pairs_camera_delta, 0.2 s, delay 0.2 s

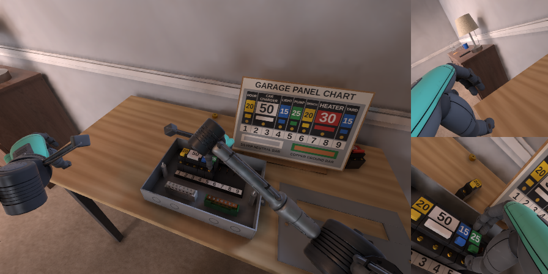R 26 71 586, 1 73 69, 35 -64 68, 43, tips 15 15 124, 24 72 126, 7 73 126, -10 43 56, -22 41 51. L -386 46 471, -20 27 94, 69 72 -6, 48, tips 15 -15 124, 24 -78 125, 6 -78 125, -10 -40 66, -21 -39 60. Base. Camera 533, 1 -73 -68

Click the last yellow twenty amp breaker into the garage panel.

R: position x=+1 y=-62 z=+13 rotation rx=+10.0 ry=+1.8 rz=+8.1 grip=+24 thumb thumb_x=+0 thumb_y=-12 thumb_z=+0 index index_x=+0 index_y=+16 index_z=+0 middle middle_x=+0 middle_y=+16 middle_z=+0 ring ring_x=+0 ring_y=-2 ring_z=+6 little little_x=+0 little_y=-2 little_z=+5 | L: position x=+0 y=+0 z=+0 grip=-1 thumb thumb_x=+0 thumb_y=+0 thumb_z=+0 index index_x=+0 index_y=+1 index_z=+0 middle middle_x=+0 middle_y=+0 middle_z=+0 ring ring_x=+0 ring_y=+0 ring_z=+0 little little_x=+0 little_y=+0 little_z=-1 | base forward=+0 left=+0 turn_left=+0.0
